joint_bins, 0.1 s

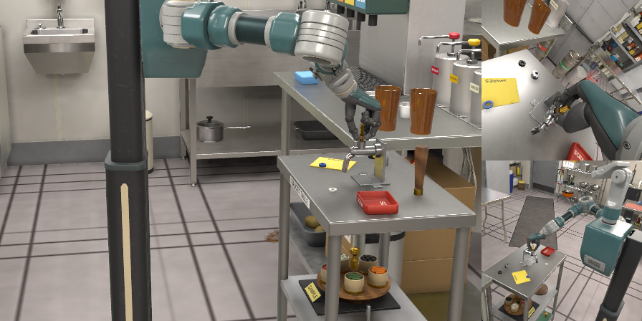R joints 91 38 -112 118 -141 57 -100, 505 -15 127, 3 1 -100, 94 35 3, 9, tips 15 34 123, 24 59 125, 5 59 125, -10 41 57, -21 40 52. Torso joints 782. Base. Camera 115 -1923 652, 4 95 -30, 100 -4 1

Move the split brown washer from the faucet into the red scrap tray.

129 128 128 128 129 128 128 0 128 128 128 128 128 128 128 129 129 128 128 128 128 128 128 128 128 128 128
